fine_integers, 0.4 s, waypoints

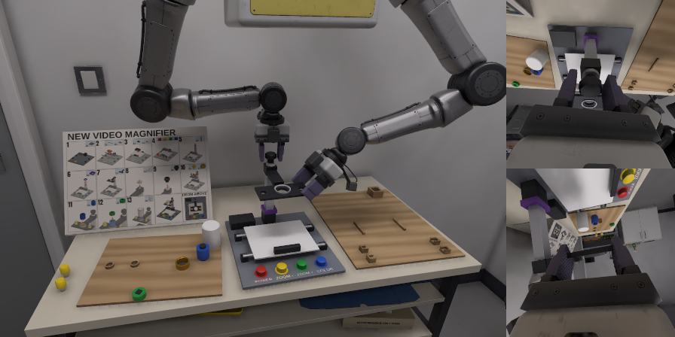R -22 -39 194, 2 71 -71, -100 3 1, 63. L 99 18 246, 0 0 -100, -18 -98 0, 43. Base. Camera -713 288 584, 88 -24 -41, -25 -97 1
-2173,-3932,19436,-17328,17857,7226,6277,9937,1751,24586,-31285,2768,-62,4251,0,0,0

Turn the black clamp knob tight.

-2145,-3928,19523,-17296,17775,7192,5679,9968,1735,24593,-29858,-9940,-84,4251,-2,0,-2
